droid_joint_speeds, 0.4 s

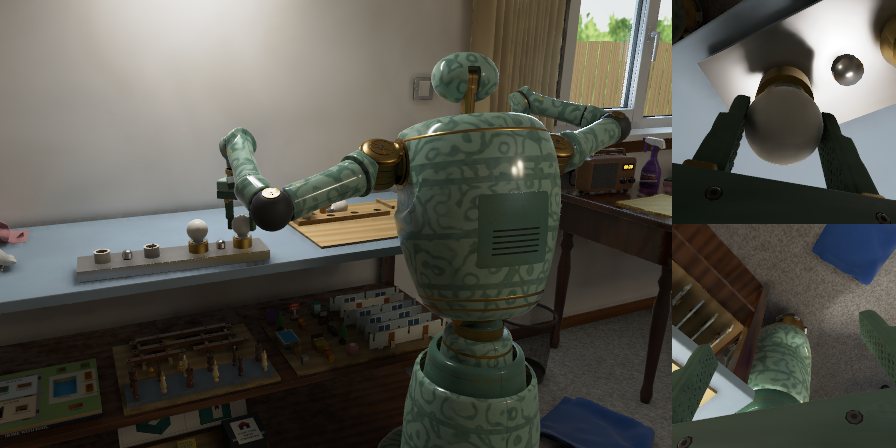R joints 137 72 -104 112 -119 125 16, 459 -369 171, 0 1 -100, -33 -94 -1, 110. L joints -46 59 82 119 142 -143 23, 273 558 86, 0 -1 -100, 53 84 -1, 51. Torso joints 185. Base. Camera -1203 734 522, 92 -27 -28, -28 -96 1

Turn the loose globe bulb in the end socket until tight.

[-0.01, 0.00, 0.00, 0.01, 0.00, -0.01, 0.01, 0.00, 0.02, -0.01, -0.03, 0.00, -0.02, 0.00, -2.11, 0.62, 0.004, 0.000, 0.000, 0.000]
